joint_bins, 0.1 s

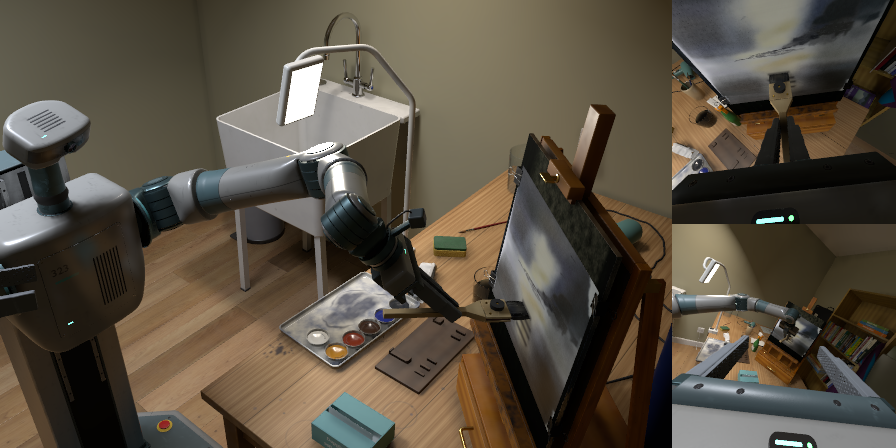R joints 70 55 -1 121 -66 71 -10, 459 -236 597, 42 91 -7, 87 -38 33, 128. L joints 112 25 -92 72 -117 101 83, 812 293 404, 49 48 -73, 70 -71 0, 13. Torso joints 602. Base. Camera 1231 -493 1147, -55 63 -54, 76 65 -1

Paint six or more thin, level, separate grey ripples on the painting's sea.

128 128 128 128 128 128 128 255 128 126 128 125 128 127 127 0 128 128 128 128
